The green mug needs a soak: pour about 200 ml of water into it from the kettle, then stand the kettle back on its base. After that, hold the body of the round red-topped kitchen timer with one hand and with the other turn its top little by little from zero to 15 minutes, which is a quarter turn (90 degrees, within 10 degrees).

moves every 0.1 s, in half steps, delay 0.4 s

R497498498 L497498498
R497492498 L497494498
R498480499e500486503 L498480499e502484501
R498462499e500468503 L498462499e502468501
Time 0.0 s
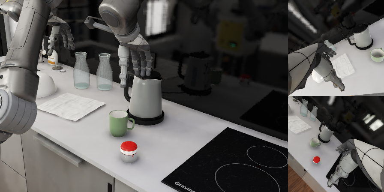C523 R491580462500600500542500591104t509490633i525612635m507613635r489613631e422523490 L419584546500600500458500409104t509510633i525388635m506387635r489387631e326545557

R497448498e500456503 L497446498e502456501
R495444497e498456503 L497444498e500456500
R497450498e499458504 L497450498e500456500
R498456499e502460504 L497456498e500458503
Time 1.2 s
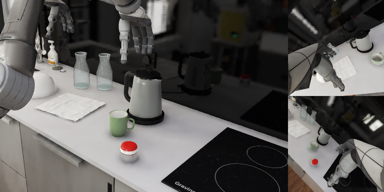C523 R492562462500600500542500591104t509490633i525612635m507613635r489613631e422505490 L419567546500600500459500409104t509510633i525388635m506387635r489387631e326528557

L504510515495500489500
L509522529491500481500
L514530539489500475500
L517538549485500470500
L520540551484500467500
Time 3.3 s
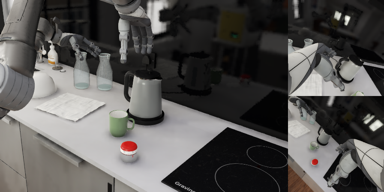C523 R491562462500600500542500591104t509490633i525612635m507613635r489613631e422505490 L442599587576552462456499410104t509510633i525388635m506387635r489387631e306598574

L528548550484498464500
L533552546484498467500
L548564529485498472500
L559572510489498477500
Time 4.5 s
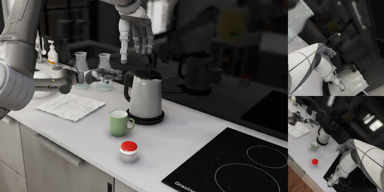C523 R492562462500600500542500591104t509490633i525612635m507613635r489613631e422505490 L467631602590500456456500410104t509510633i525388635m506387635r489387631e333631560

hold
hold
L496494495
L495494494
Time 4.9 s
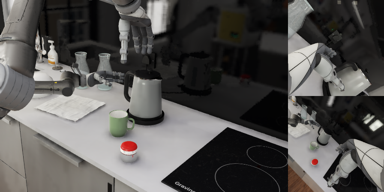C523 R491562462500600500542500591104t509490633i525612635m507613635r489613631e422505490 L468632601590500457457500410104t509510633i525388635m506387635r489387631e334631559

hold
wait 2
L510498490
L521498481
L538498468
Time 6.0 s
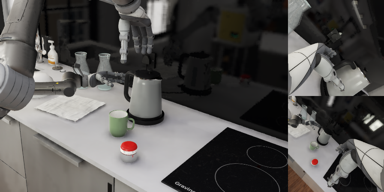C523 R491562462500600500542500591104t509490633i525612635m507613635r489613631e422505490 L474632597590500457457500410104t509510633i525388635m506387635r489387631e340635555

L535496478
L526496481
L513496489
hold
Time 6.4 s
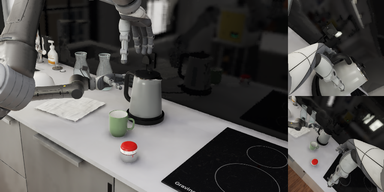C523 R492562462500600500542500591104t509490633i525612635m507613635r489613631e422505490 L483632591590500457457500410104t509510633i525388635m506387635r489387631e350637549

hold
hold
hold
Lt502489503i500498499m500496500r500499500
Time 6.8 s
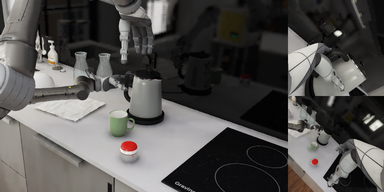C523 R492562462500600500542500591104t509490633i525612635m507613635r489613631e422505490 L488632588590500457457500410104t509510633i525387635m506387635r489387631e353637546

Lt507457505i502479489m500482497r499491498
Lt513421494i504463475m499467490r497476490
L497498498t518407473i503466475m498458480r495471485
Lt514431468i502482484m498471483r494470480
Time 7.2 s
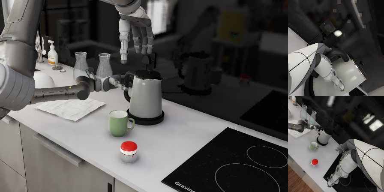C523 R492562462500600500542500591104t509490633i525612635m507613635r489613631e422505490 L488632588591500457457500409104t509510633i525387635m506387635r489387631e354637546

Lt509461474i501493492m499486488
Lt503487489i500496496m500492492r498492492
Lt502494494i499506505m500498498r499499499
Lt501498498i498531516m500519512r500512508
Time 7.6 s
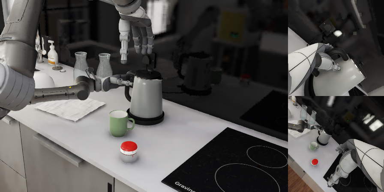C523 R491562462500600500542500591104t509490633i525612635m507613635r489613631e422505490 L488632588590500457457500410068t521438631i528354614m506353625r486364622e353637546

Lt500501501i497553512m500549517r502536516
Lt501498498i497552501m500560507r504554509
Lt501498497i499531491m500546494r503546498
Lt501496495i500516493m501524492r502530491
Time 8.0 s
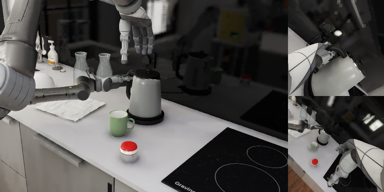C523 R492562462500600500542500591104t509490633i525612635m507613635r489613631e422505490 L489632588590500457457500410043t528403610i528351610m505337613r481346609e354637546

Lt501498496m500510496r501517493
Lt500500498i500511497m500504499r500513494
Lt500500498i500510497r500511496
Lt500499497i500509497
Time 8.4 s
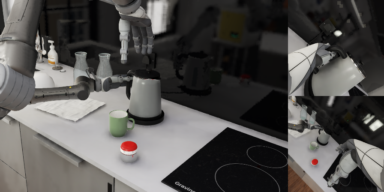C523 R492562462500600500542500591104t509490633i525612635m507613635r489613631e422505490 L489632588590500457457500410000t528406611i525398617m505403622r485403619e354637547

Lt501498495i500508498
Lt500500498i500507498
Lt500499499i499520494m500510495r501503500
L500498493t500498499i499525491m500515492r500501501
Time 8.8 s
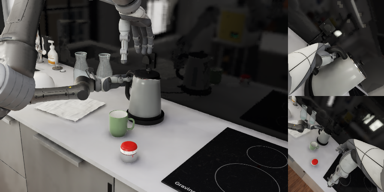C523 R492562462500600500542500591104t509490633i525612635m507613635r489613631e422505490 L488632588590500457457500410000t527408611i525399616m505409620r485418611e353637547

L505496489t501497499i499525491m500515491
L507496487t501495498m500513490
L507496487m500499501
hold
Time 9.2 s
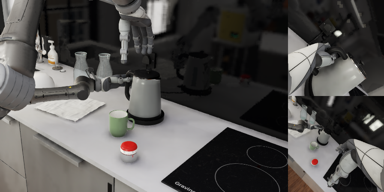C523 R492562462500600500542500591104t509490633i525612635m507613635r489613631e422505490 L489632588590500457457500410000t527410611i525402615m505415617r486420611e354637546

Li502511493m500502498r501505497
Lt502493495i502513493m500504497
Lt502492494i502515493m500504497r501506497
Lt501494496i501518493m500505496r500506496
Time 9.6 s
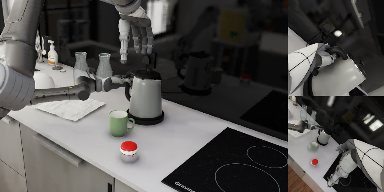C523 R491562462500600500542500591104t509490633i525612635m507613635r489613631e422505490 L490632587591500458458500409000t527411614i523403615m505428609r486420612e355637545

Lt501496497i501519493r500506496
Lm500505495r500506496
Lm500504496r500505496
hold
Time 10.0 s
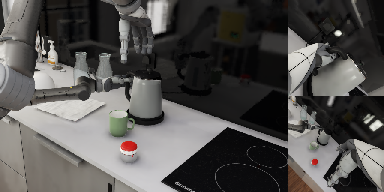C523 R492562462500600500542500591104t509490633i525612635m507613635r489613631e422505490 L490632587591500458458500409000t527409613i523400614m505427609r486425609e355637545

Lm500503497
Lm501503497r500503498
Lm501503497
Lm500503497r500503498
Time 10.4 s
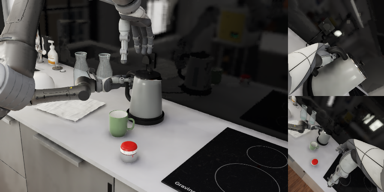C523 R492562462500600500542500591104t509490633i525612635m507613635r489613631e422505490 L490632587591501458458501409000t527411615i523401614m505432603r486430604e355637545

Lm500503497r500503498
Lm500503497
Lm500503497r501503498
Lm500502497r501503498
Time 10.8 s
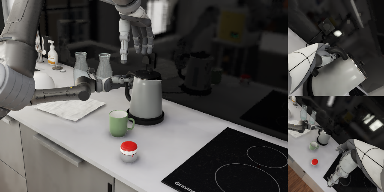C523 R492562462500600500542500591104t509490633i525612635m507613635r489613631e422505490 L490632587591501458458501409000t527411615i523402614m506433600r486431602e355637545

Lm500502497r500503498
Lm500502497r500503498
Lm500502497r500503498
Lm500502497r500503498
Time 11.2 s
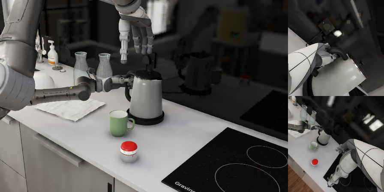C523 R492562462500600500542500591104t509490633i525612635m507613635r489613631e422505490 L490632587591500458458501409000t526414617i523404612m505435597r487433601e355637545

Lm500502497r500503498
Lm500502497r500503497
Lm500502497
Lm500502497
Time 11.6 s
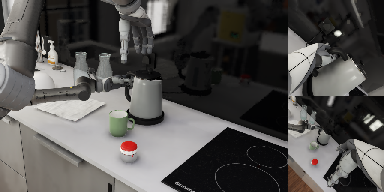C523 R492562462500600500542500591104t509490633i525612635m507613635r489613631e422505490 L490632587591500458458500409000t526415618i524405612m506436594r487434599e355637545

Lm500502497r500502497
Lm500502497
Lm500502497r501502497
L497496498498498499500m500502497
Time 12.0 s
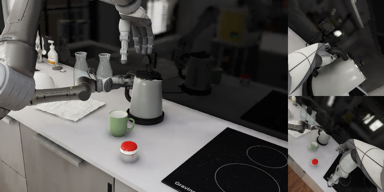C523 R492562462500600500542500591104t509490633i525612635m507613635r489613631e422505490 L490632587590500457457500410000t526415619i524406612m505437592r486436597e355637545

L497488498498496496500m500502497r500502497
L498478496499494492500m500502497
L501468496498492489500r500502497
L502460497500490486500m500502497
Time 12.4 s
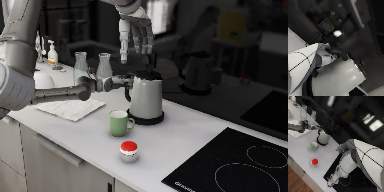C523 R492562462500600500542500591104t509490633i525612635m507613635r489613631e422505490 L490632587590500457457500410000t525416619i524406612m505438590r487437595e355638545

L502450497500488483500r500502497
L502448497498488482500m500501497
L503446495498488482500m500501497r500502497
L503450495498488482500m500501497
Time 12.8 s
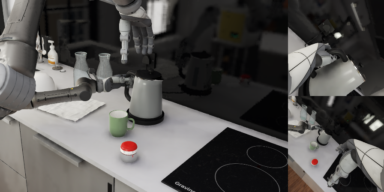C523 R492562462500600500542500591104t509490633i525612635m507613635r489613631e422505490 L491629587592494461461502408000t525419621i524409611m505439589r487438592e359642539

L503456495498490482500m500501497r500502497
L503460495497492483500m500501497
L502466494498494486500m500501497r500502497
L499476494m500501497
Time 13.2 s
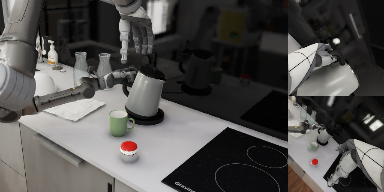C523 R492562462500600500542500591104t509490633i525612635m507613635r489613631e422505490 L492620587594483469470506405000t524421623i524413609m505441586r487439589e366644529

L496484495499498494500r500501497
L495488497498498496500m500501497r500501497
L495490497496498495500m500501497
Lr500501497
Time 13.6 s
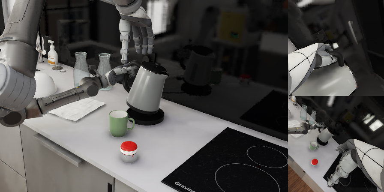C523 R492562462500600500542500591104t509490633i525612635m507613635r489613631e421505490 L494614587593476474475508403000t524422623i524415608m505443585r486440586e370643525

Lm500501497
hold
L493490495498502496500m500501497r500501498
L490488497500502497500
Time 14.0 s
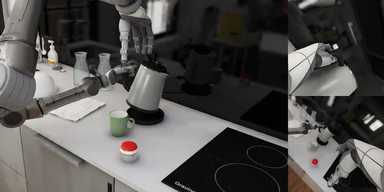C523 R492562462500600500542500591104t509490633i525612635m507613635r489613631e421505490 L494613587594475475476507403000t524422623i524415608m505443584r487440584e371644523

L484486498501502498500r500501498
L478482499504504498500r500501498
L468476499504506498500m500501497
L457472501507508500500r500501498
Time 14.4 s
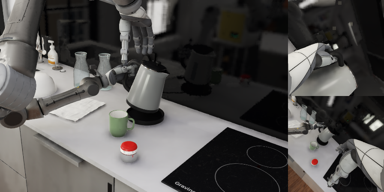C523 R492562462500600500542500591104t509490633i525612635m507613635r489613631e421505490 L493613587593475475476507403000t524422623i524415608m505444584r486440582e370644524

L447470502508508503500
L438466500512510504500
L430464494514514505500r500501497
L424466490515516506500m500501497
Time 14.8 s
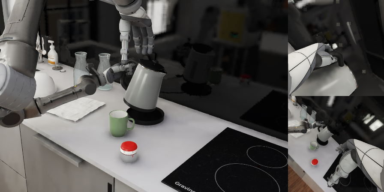C523 R492562462500600500542500591104t509490633i525612635m507613635r489613631e421505490 L489611588593477471473510404000t524422623i524415608m505444584r486440582e364646529

L419470486517516507500e389466590
L418474478519516508500e387456586
L419480469519516508500e390452574
L425486464517516507500i501504498m500501497e401454559
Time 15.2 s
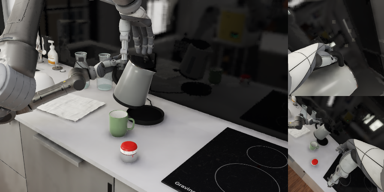C523 R492562462500600500542500591104t509490633i525612635m507613635r489613631e422505490 L479607587592484464467517407000t524422623i524415608m505444584r487441581e352647539

L433492459517516507500e412454548
L440494460517514510500e423456538
L449494461517512510500e435456532
L461496465517510510500m500501497r500501498e452456529
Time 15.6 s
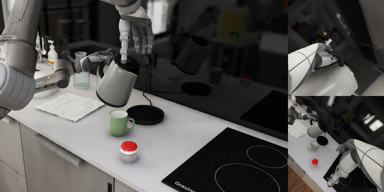C523 R492562462500600500542500591104t509490633i525612635m507613635r489613631e422505490 L461604582588497453455526414000t524422623i524415608m506444583r487442580e325640556

L476498468517508510500
L487496471517506510500
L496496475517504510500r500501497
L501496478516502512500m500501497
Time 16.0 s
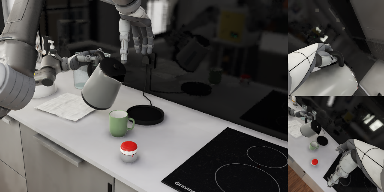C523 R491562462500600500542500591104t509490633i525612635m507613635r489613631e422505490 L450605574584510446446531422000t524422623i524415608m506444583r487442580e312633562

L505496479515500510500
L507498480515500510500i500505498
L508496481516502512500
L506494485516502512500r500501497
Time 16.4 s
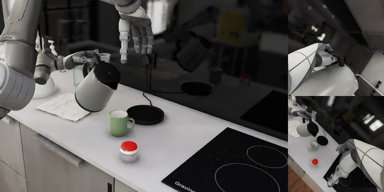C523 R491562462500600500542500591104t509490633i525612635m507613635r489613631e422505490 L448606569581521445441535427000t524422623i524415608m506444583r487443579e309628564

L505498486515500510500m500501497
L505498486513500509500
L506496485513500509500
L505494486513500509500
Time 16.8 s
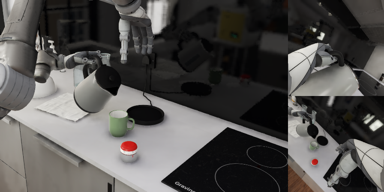C523 R492562462500600500542500591104t509490633i525612635m507613635r489613631e422505490 L451608565578534447437537432000t524422623i524415608m506445583r487444579e310622567

L505496486513500509500m500501497r500501497
L504496488511500508500
L504496488510500507500
L503496490510500507500
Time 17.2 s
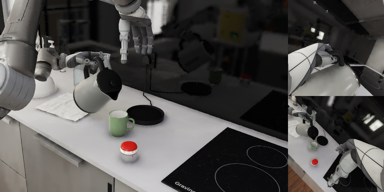C523 R492562462500600500542500591104t509490633i525612635m507613635r489613631e422505490 L452609563576543450435539434000t524422623i524415607m506445582r487445578e312618569

L500494490508500506500
L497494493507500505500m500501497
L497494498507500505500r500500497
hold
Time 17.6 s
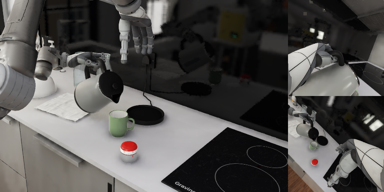C523 R492562462500600500542500591104t509490633i525612635m507613635r489613631e422505490 L454610561574549453433539437000t524422623i524415607m506445582r487446577e314616569

L497492498
hold
Lr500500497
L494490498505500503500m500501497
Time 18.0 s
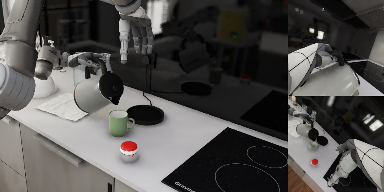C523 R492562462500600500542500591104t509490633i525612635m507613635r489613631e422505490 L454611560572552454432539438000t524422623i524415607m506445582r487446577e314614570

Lr500500497
L496492499
hold
Lr500500497
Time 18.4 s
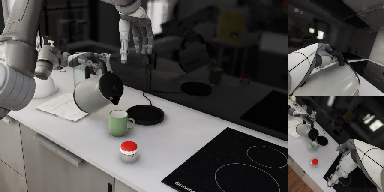C523 R492562462500600500542500591104t509490633i525612635m507613635r489613631e422505490 L455611560572552454432539438000t524422623i524415607m506446582r487446577e314614570

hold
hold
Lm500501497r500500497
hold
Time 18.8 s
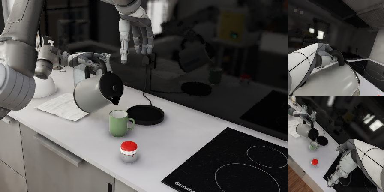C523 R492562462500600500542500591104t509490633i525612635m507613635r489613631e422505490 L454611560572553455432539438000t524422623i524415607m506446582r487447577e314614570

hold
hold
hold
Lr500500497
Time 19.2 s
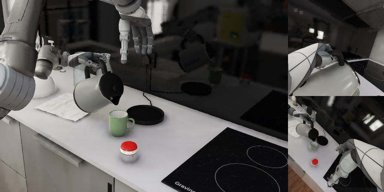C523 R492562462500600500542500591104t509490633i525612635m507613635r489613631e422505490 L454611560572553455432539438000t524422623i524415607m506446582r487447576e314614570

hold
hold
hold
hold
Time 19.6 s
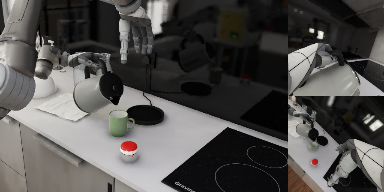C523 R492562462500600500542500591104t509490633i525612635m507613635r489613631e422505490 L454611560572553455432539438000t524422623i524415607m506446582r487447576e314614570

hold
hold
hold
hold
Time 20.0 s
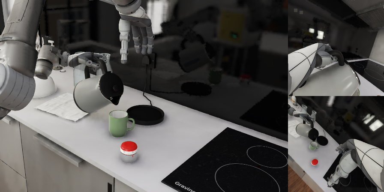C523 R492562462500600500542500591104t509490633i525612635m507613635r489613631e422505490 L454611560572553455432539438000t524422623i524415607m506446582r487448576e314614570

hold
L496492495
L496492495505500503500
L499490494507500505500
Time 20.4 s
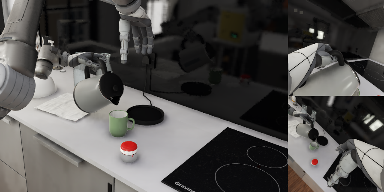C523 R492562462500600500542500591104t509490633i525612635m507613635r489613631e422505490 L454611560572553455432539438000t524422623i524415607m506446582r487448576e314614570

L499490494508500506500
L500490493508500506500r499500497
L500490493510500507500m500501496
L501490491511500508500
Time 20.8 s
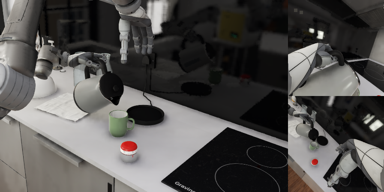C523 R492562462500600500542500591104t509490633i525612635m507613635r489613631e422505490 L455611560572553455432539438000t524422623i524415607m506446582r487448576e315614570

L500490490510500510500r500500497
L500490490510500510500i501505498
L500488490511500508500
L501488491511500508500r500500497
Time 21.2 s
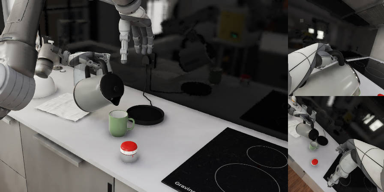C523 R492562462500600500542500591104t509490633i525612635m507613635r489613631e422505490 L456610559570557457431540440000t524422623i524415607m506446581r487448576e316610571

L503490490510502510500
L501488491510500510500
L501490491511500508500
L501488491511500508500
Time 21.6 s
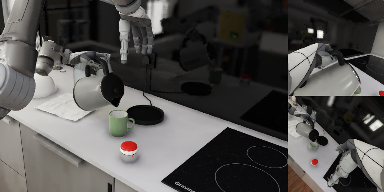C523 R492562462500600500542500591104t509490633i525612635m507613635r489613631e422505490 L456610558567563460429539442000t524421623i524415606m506446581r487448575e318605572

L500488493510500510500
L500486493510500507500
L499486492510500507500
L499488492510500507500
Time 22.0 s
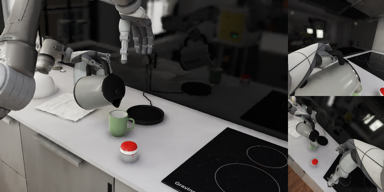C523 R492562462500600500542500591104t509490633i525612635m507613635r489613631e422505490 L458610556564567463427539444000t524421623i524415606m506446581r487449575e320601573

L499488494510500507500
L500488493509500509500
L500486493509500509500
L500486493510500507500i500505498
